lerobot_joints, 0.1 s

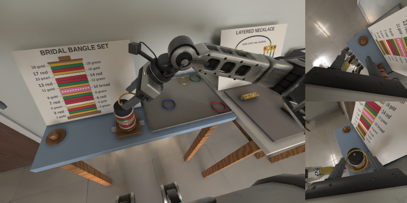R joints 74 42 -74 121 -96 56 -1, 391 10 178, 14 69 -71, 98 -21 0, 67. L joints 127 78 -111 115 -77 100 -98, 357 354 227, 0 0 -100, 70 -71 0, 60. Torso joints 381. Base. Head -11 48. Camera 117 -15 452, 65 -13 -75, -20 -98 0
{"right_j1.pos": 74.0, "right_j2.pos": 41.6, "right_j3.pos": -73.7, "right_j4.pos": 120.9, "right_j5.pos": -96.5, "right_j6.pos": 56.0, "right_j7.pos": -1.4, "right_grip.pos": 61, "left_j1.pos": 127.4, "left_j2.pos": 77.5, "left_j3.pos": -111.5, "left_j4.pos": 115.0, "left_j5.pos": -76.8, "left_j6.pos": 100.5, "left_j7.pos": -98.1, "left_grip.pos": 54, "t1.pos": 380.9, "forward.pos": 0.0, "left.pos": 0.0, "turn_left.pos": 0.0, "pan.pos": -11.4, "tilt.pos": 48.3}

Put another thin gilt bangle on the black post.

{"right_j1.pos": 74.2, "right_j2.pos": 37.5, "right_j3.pos": -74.3, "right_j4.pos": 119.3, "right_j5.pos": -98.8, "right_j6.pos": 55.8, "right_j7.pos": 0.9, "right_grip.pos": 56, "left_j1.pos": 127.4, "left_j2.pos": 77.5, "left_j3.pos": -111.5, "left_j4.pos": 115.0, "left_j5.pos": -76.7, "left_j6.pos": 100.5, "left_j7.pos": -98.1, "left_grip.pos": 54, "t1.pos": 380.9, "forward.pos": 0.0, "left.pos": 0.0, "turn_left.pos": 0.0, "pan.pos": -11.4, "tilt.pos": 48.2}
